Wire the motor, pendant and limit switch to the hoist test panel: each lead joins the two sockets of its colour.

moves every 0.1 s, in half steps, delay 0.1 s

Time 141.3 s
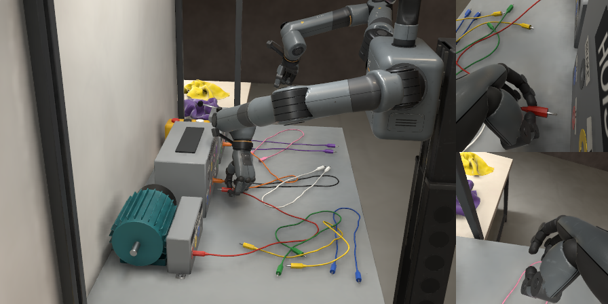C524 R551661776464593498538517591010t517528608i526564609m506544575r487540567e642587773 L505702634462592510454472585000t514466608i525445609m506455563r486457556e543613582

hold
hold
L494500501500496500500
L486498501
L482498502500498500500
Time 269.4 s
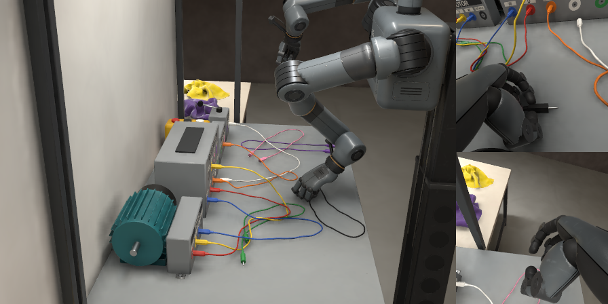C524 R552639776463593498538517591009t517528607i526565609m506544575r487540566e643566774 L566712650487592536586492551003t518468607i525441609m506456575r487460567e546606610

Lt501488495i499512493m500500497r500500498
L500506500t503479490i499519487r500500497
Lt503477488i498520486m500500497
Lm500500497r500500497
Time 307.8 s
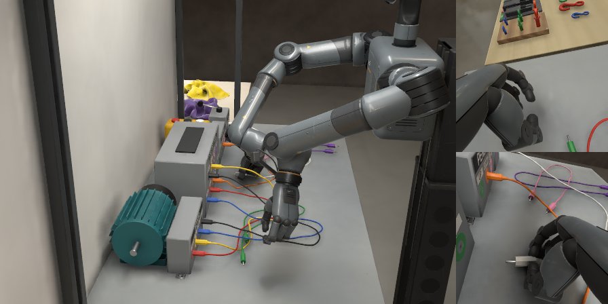C524 R518712681464592512549508587000t515534606i525555607m506544567r487541559e554617715 L527683542463593510481483597009t517472607i526435609m506456575r487460567e604587527

R509440489494500501500t507522489m500500497r500501498
R520424478490502501500t507517492i499483490
R536428454482502502500t507513495i499487493m500500497r500501498
R546450435476502502500t507514494i499486492m500501498r500501499
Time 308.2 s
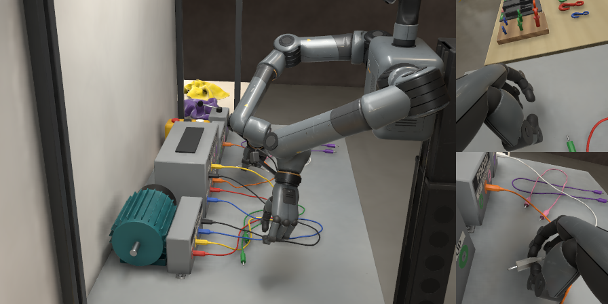C524 R521699677463593507549514586000t513535606i525555608m506544564r487542557e554608720 L527683542464593510481483597009t517472607i526435609m506456575r487460567e604587527

R522484438478502502500t507517492i499484490m500501499
R487512451482502500500t506517491r500501500
R465520473490502499500t506515493i499487492
R461516494t505513494i499489493
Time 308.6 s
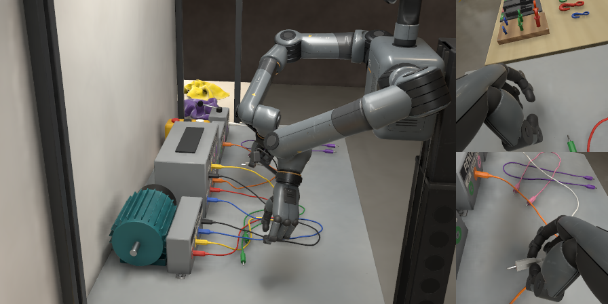C524 R523697665462592493550527582000t513535607i525555609m506545562r486543556e553609718 L527683542463593510481483597009t517472607i526435609m506456575r487460567e604587527

R476506502t506512494
Rt505511495i499490494m500500501
hold
R500500500
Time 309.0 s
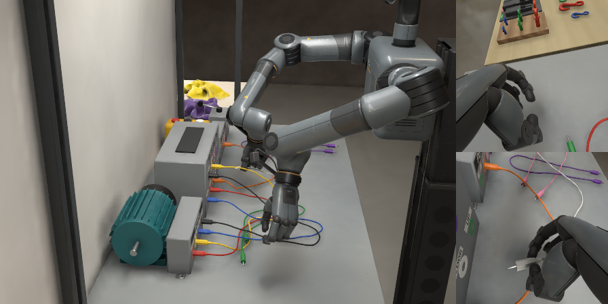C524 R519698665462592493551527582000t513534607i525555609m506545562r486543556e553610717 L527683542464593509481483597009t517472607i526435609m506456575r487460567e604587527

R496502500500502502500
R486508501501516506500
R476514500501530510500
R466516501501530510500
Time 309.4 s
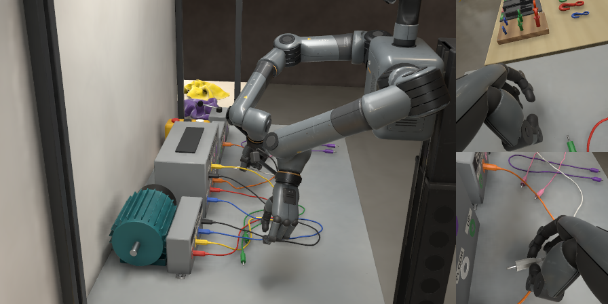C524 R517699665460592495554528579000t513534607i525555609m506545563r486543556e553611716 L527683542464593510481483597009t517472607i526435609m506456575r487460567e604587527

R462514504501520506500
R468514503500510504500
R478512502
R490506501
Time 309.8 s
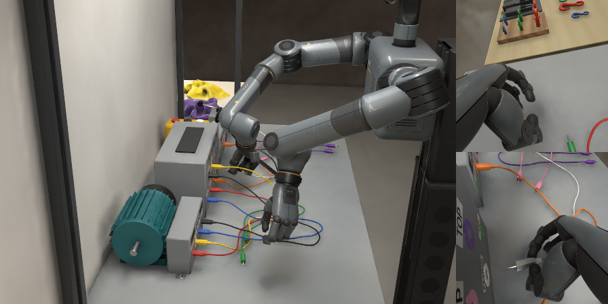C524 R510702665455589503565530570000t513534607i525555609m506545563r486543556e553615711 L527683542464593510481483597009t517472607i526435609m506456575r487460567e604587527

R498502500
hold
R500500502
R498500502
R494500503
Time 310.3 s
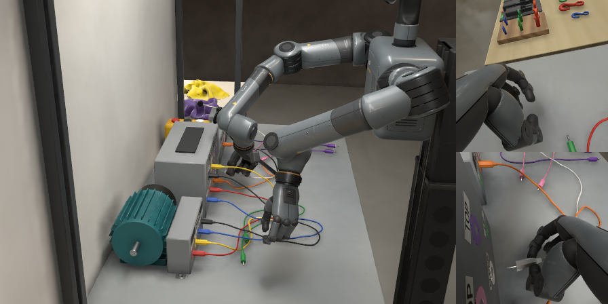C524 R508703665455589503565531570000t513534607i525555609m506545563r486543556e553615711 L527683542464593510481483597009t517472607i526435609m506456575r487460567e604587527

R488500501500500502500
R482500502
R480500502
R484500502
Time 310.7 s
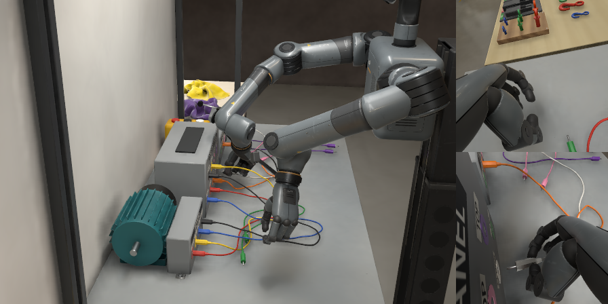C524 R506703666454589503564531570000t513534607i525555609m506545563r486543556e553616710 L527683542464593510481483597009t517472607i526435609m506456575r487460567e604587527

R488500501
R490498501
R492498501
hold
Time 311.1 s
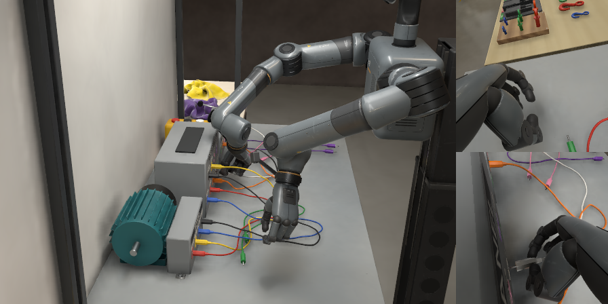C524 R503703666454589503564531570000t513534607i525555609m506545563r486543556e553616708 L527683542464593510481483597009t517472607i526435609m506456575r487460567e604587527

Rt505514493i499487492
Rt505516492i499485490
Rt506519490i499483488
R494500503t507522488i499480486
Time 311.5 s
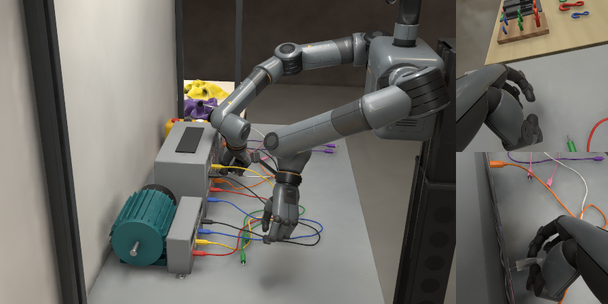C524 R503703666454589503564531570000t513535607i525555608m506545563r486543556e553616708 L527683542463593510481483597009t517472607i526435609m506456575r487460567e604587527

R492500501500506500500t508523486i498479484
R490500499500514500500t508521488i498480485
R488500499500518500500
R486500499500518500500t511521488i498478483
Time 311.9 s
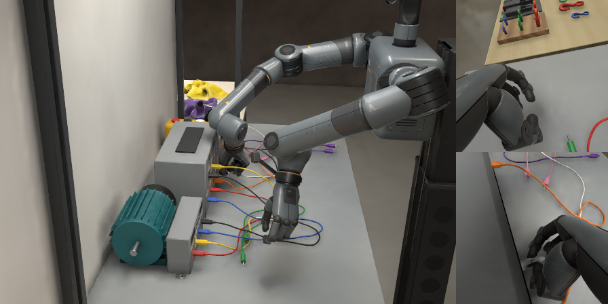C524 R501703666454589506569531565000t510538605i525554608m506545563r486543556e553617707 L527683542463593509481483597009t517472607i526435609m506456575r487460567e604587527

R484500500500514500500
R486500499500510500500
R484500502
R480500502
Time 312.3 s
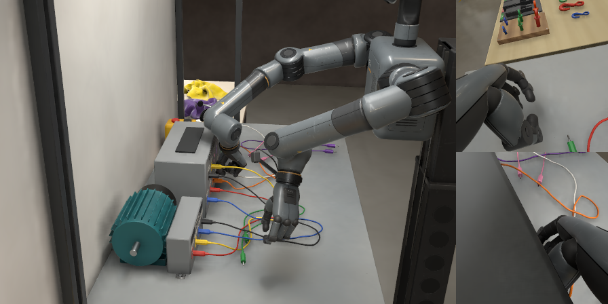C524 R499703666455589510575531558000t509540604i525554608m506545563r486543556e553619703 L527683542463593510481483597009t517472607i526435609m506456575r487460567e604587527

R478500502
R474502502
hold
hold
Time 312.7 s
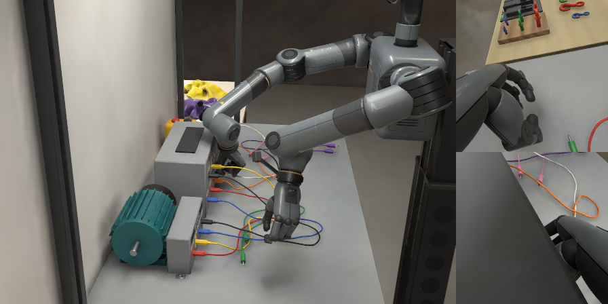C524 R498703666455589510575531558000t508541603i525555608m506545564r486543556e554620702 L528683542463592510481483597009t517472607i526435609m506456575r487460567e604587527

R482502502
hold
R486502501
R492502501500492500500
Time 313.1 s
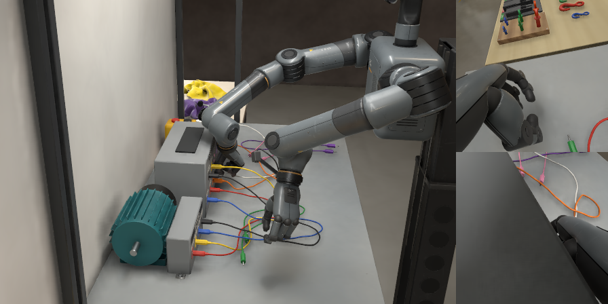C524 R498703666455589510575531558000t507541603i525554609m506545564r486543556e554620702 L527683542463593509481483597009t517472607i526435609m506456575r487460567e604587527

R498502502500482500500t513518490i498477482
R502502502500480500500
R504502502500484500500
R504502500
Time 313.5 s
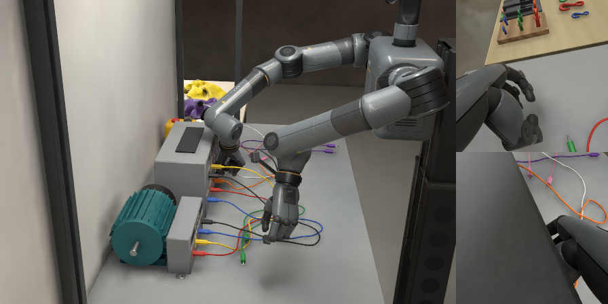C524 R498703666454589505568531566000t508540604i525554609m506545563r486543556e553618705 L527683542464593509481483597009t517472607i526435609m506456575r487460567e604587527

R502502500500496500500
R502502500
hold
Rt512520489i498477482 L501500506
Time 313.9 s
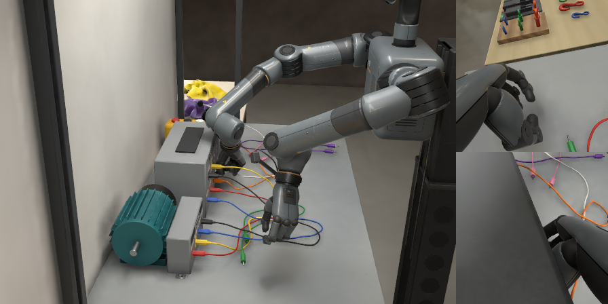C524 R498703666454589504567532568000t508540604i525554609m506545563r486543556e553617706 L527683542464593509481483597009t517472607i526435609m506456575r487460567e604587527

Rt510514493i499484488m500499503r500499503 L508504525
Rt509500500i500498496m500498507r500499505 L519508552498500500500
R504502500t507491503i501509500m500499507r500498509 L530512580
R508500497t506489503i501511500m500499508r500499506 L539516599498498500500
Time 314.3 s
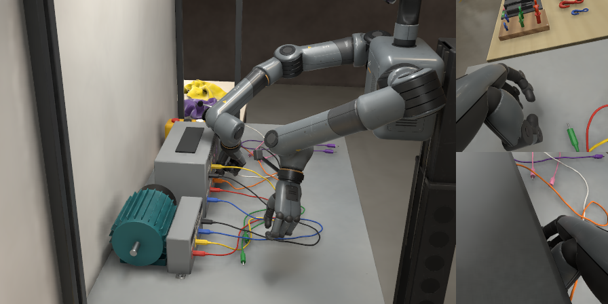C524 R499703666454589504566532568000t509537605i525555609m506543568r487542559e553617706 L530684550463593509481483597009t517472607i526435609m506456575r487460567e602587527

R526486500t507490502i501511500m500500506r500499505 L542516606496496500500
R552470497t506493501i500506500r500499503 L541516611496496500500
R580454498500498498500t503498500i500501500m500501502 L541518613496496500500e399544536
R597444509500496498500t500501500i500498500 L543518610496496500500
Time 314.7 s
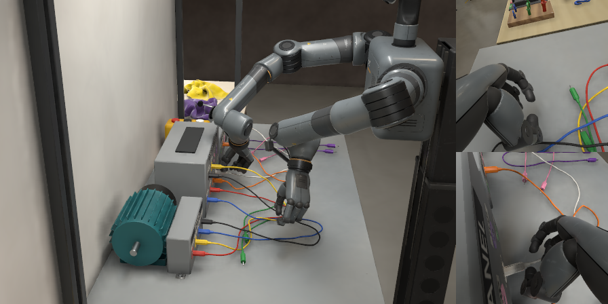C524 R507699666454589504566532568012t518526608i526567609m506543575r487540566e553614710 L539688573463593506479485597009t517472607i526435609m506456575r487460567e587594530

R591446546502494498500 L543516610496496500500
R574450583504492498500 L543518612496496500500
R554458607504492496500 L541520613496496500500
R541466619503490494500 L541520613496496500500e408554613
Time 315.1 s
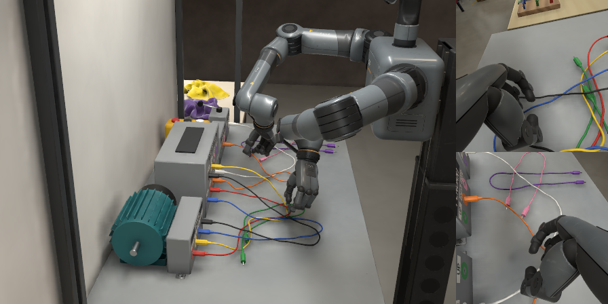C524 R526687681455589502562530573010t517528608i526564609m506544575r487540567e558601733 L549693600462593501475489596009t517472607i526435609m506456575r487460567e560611548

R536468623503488494500 L543522612498496500500e411526641
R534468621504488496500 L540524609498498500500e426508652
R534468621506488495500 L537524595498498500500e449502641
R534468621506488495500 L532522579e469498619
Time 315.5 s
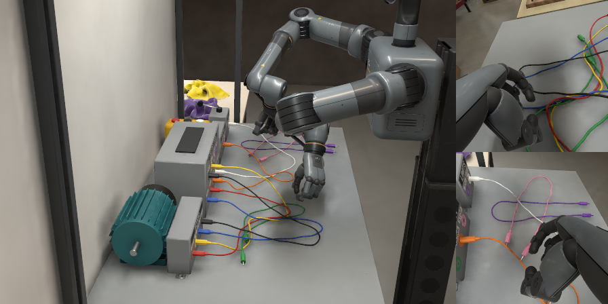C524 R532681704457590500557527578010t517528608i526564609m506544575r487540567e568594750 L557697621462592498473491596009t517472607i526435609m506456575r487460567e546615572

R534470619506488495500 L523516556500500500500e484494584
R532468620506488495500 L516512537e492490559
R531468618506488495500 L508506517e497492530
R533468619506488495500
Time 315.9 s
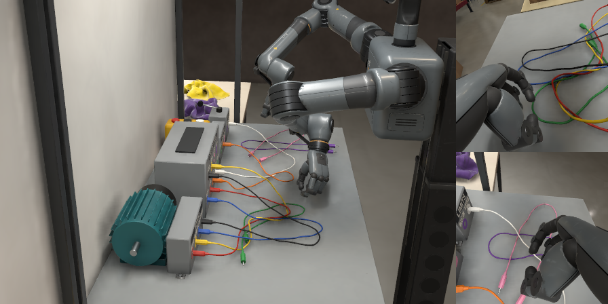C524 R540673734461592499549522584010t517528608i526564609m506544575r487540567e598585770 L561701632461592497473492596009t517472607i526435609m506456575r487460567e542614594

R533468617504488498500 L500500500
R533468619504490498500
R533468619506492497500
R531470616506492497500
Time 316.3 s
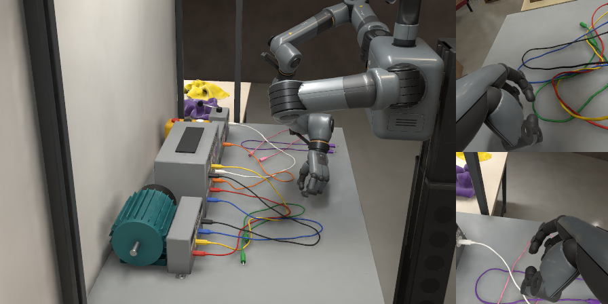C524 R546667756462593497543520588010t517528608i526564609m506544575r487540567e620584775 L561701632461592497473491596009t517472607i526435609m506456575r487460567e542614594

R525476598504492498500
R519480575
R512488541502498500500
hold
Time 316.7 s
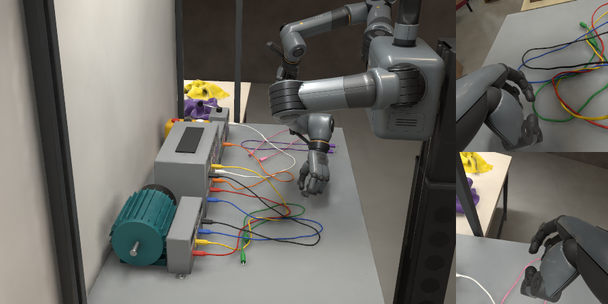C524 R552662776463593497539518590010t517528608i526564609m506544575r487540567e640585773 L561701632462592497473491596009t517472607i526435609m506456575r487460567e542614594

hold
hold
hold
R500500500
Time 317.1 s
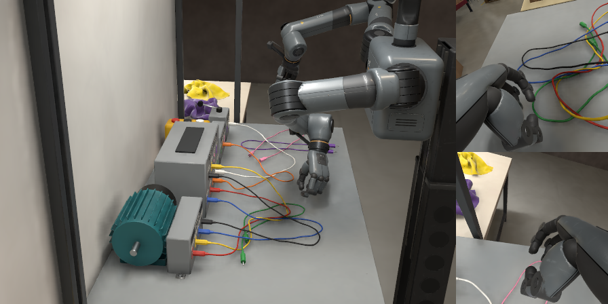C524 R552662776463593498538517591010t517528608i526564609m506544575r487540567e641585773 L561701632462592497473491596009t517472607i526435609m506456575r487460567e542614594

L494508501499502492500
L480520500496506476500
L474530500493508467500
L476538500493510465500
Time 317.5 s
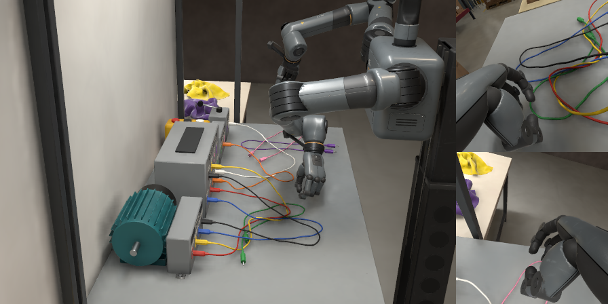C524 R552662776463593498538517591010t517528608i526564609m506544575r487540567e641585773 L559703632472596496475496597009t517472607i526435609m506456575r487460567e542614592

L484536500493508473500
L494530501497504486500
L500522500
L500516500
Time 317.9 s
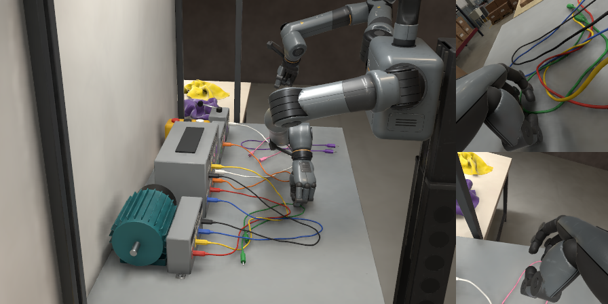C524 R552662776463593498539517591010t517528608i526564609m506544575r487540567e641585773 L557711632488599493479504598009t517472607i526435609m506456575r487460567e542619593

L500510500
hold
L500504498t500501502
hold
hold
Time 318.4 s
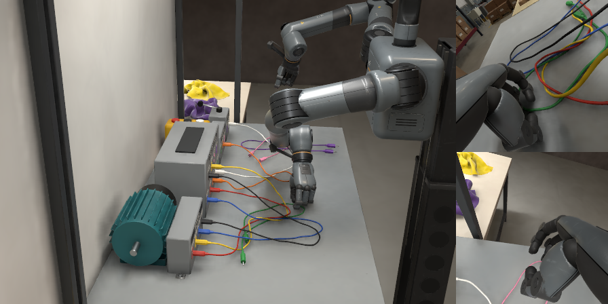C524 R552662776463593498539517591010t517528608i526564609m506544575r487540567e641585773 L557712633488599494479504598009t517471606i526435609m506456575r487460567e543619593

Lt500497501i499505500
hold
Lt500497501i500505500
Li500505500
Lt500498501i500505500
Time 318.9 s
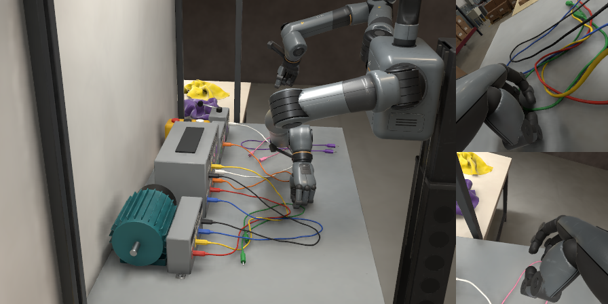C524 R552662776463593498539517591010t517528608i526564609m506544575r487540567e641585773 L557712633488599494479503598005t517469607i525440609m506456575r487460567e543619593

Li500505500
Lt500497501i500505500
Lt500497501i500505500
Lt500497501
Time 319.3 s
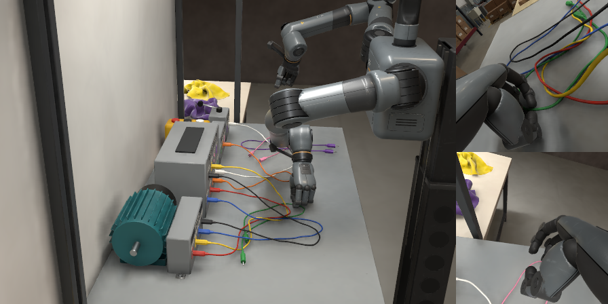C524 R552662776463593498539517591010t517528608i526564609m506544575r487540567e641585773 L557712633488599494479503598000t518467607i525446609m506456575r487460567e543619593

Lt500496501i500503500
Li500505499
Lt500496501
hold
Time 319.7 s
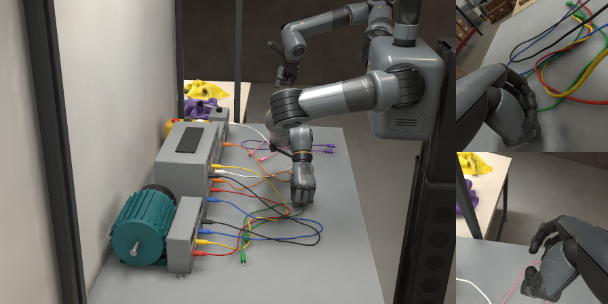C524 R552662776463593498539517591010t517528608i526564609m506544575r487540567e641585773 L557712633488599494479504598000t518464607i524450609m506456575r487460567e543619593

Lt500497499i500504497
Lt501488494i499512491m500500497r500500498
Lt503480488i499518484r500500497
Lt503478487i498520482m500500497
Lm500500497r500500497
Lm500500497r500500497
Lm500500497
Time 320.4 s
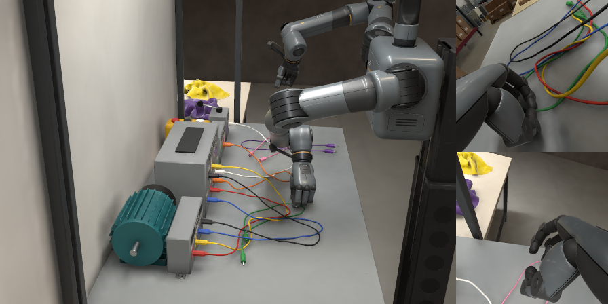C524 R552662776463593498538517591010t517528608i526564609m506544575r487540567e641585773 L557712633488599494479504598000t518463607i524451609m506456571r487459563e543619593

Lm500500497r500500497
L500496498m500500497
L500482498m500500497r500499497
L500462498504500500500m500500497
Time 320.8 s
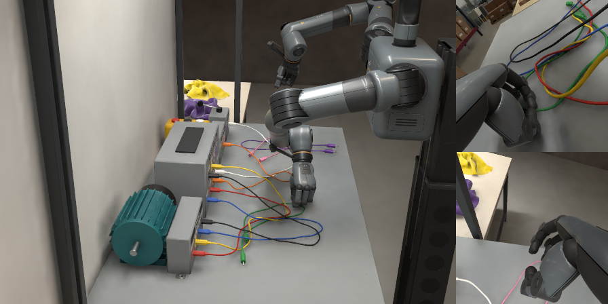C524 R552662776463593498538517591010t517528608i526564609m506544575r487540567e641585773 L557712632488599494479504598000t518463607i524451609m506456568r487459560e543619593

L500444498510500497500t503480489i499519484m500500497r500499498
L500422498518500494500t502484491i499516487r500499498
L498398496527500491500t501489494i499512491m500499498r500499498
L497384494531500491500t501489494
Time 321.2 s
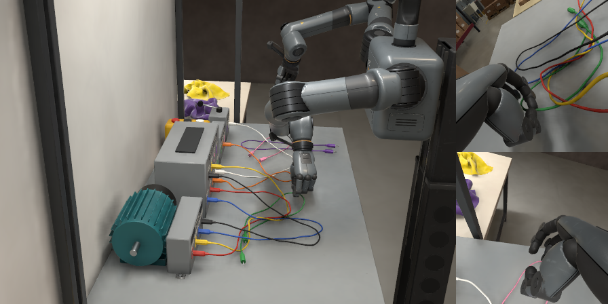C524 R552662776463593498539517591010t517528608i526564609m506544575r487540567e641585773 L557700632490599501479497598000t518462607i524451609m506456564r487458557e542611585

L495376492527500493500t501487493i499514489
L495374494520498494500t502484491i499516487
L495372494514498495500t502482490i499518485
L493372495512498495500t503480488i499519483
